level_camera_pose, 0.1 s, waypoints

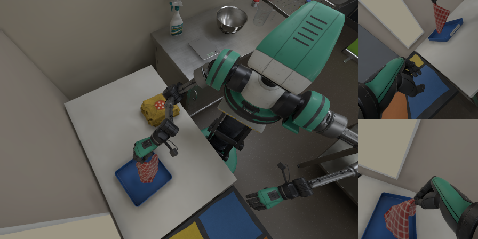R -128 816 175, -17 95 -28, -89 -27 -36, 0, tips 9 40 125, 17 50 125, 3 53 127, -13 47 121, -27 49 109. L 400 907 30, -24 97 -8, 92 25 29, 29, tips 15 -25 124, 21 -68 126, 4 -69 125, -13 -69 122, -27 -70 109. Base. Camera 1916, 5 90 43, 100 -5 0
R468704294483595472411473464000t500500500i500500500m500500500r500500500l500500500 L600727257476597492592525529029t500500500i500500500m500500500r500500500l500500500 B500500500

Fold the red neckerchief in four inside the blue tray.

R469700298483594469417469453000t509527489i502486494m502489495l499501500 Lt500501500r500501500
